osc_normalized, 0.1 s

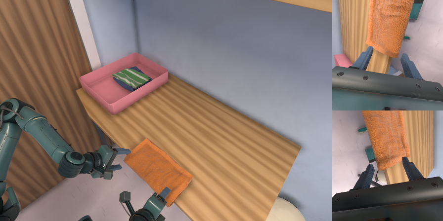R 464 -118 823, 71 19 -68, 69 -1 72, 68. L 462 98 825, 71 -7 -70, -70 0 -71, 68. Base. Camera 325 -261 1475, 50 47 -72, 70 -72 2

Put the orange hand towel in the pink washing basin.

[-0.007, 0.001, -0.036, 0.006, -0.057, -0.001, -0.23, -0.011, -0.001, -0.042, 0.004, -0.060, 0.000, -0.23, 0.000, 0.000, 0.000]
